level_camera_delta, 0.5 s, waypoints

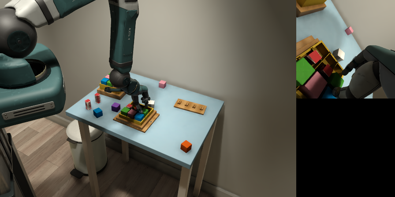R -7 671 858, 22 97 -10, 47 -2 88, 20, tips 15 21 124, 15 69 126, 6 44 71. Base. Camera 743, 1 59 81, 100 -2 0

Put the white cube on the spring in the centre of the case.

R518485550491478493506t500497500i500506500m500500503 B500500500
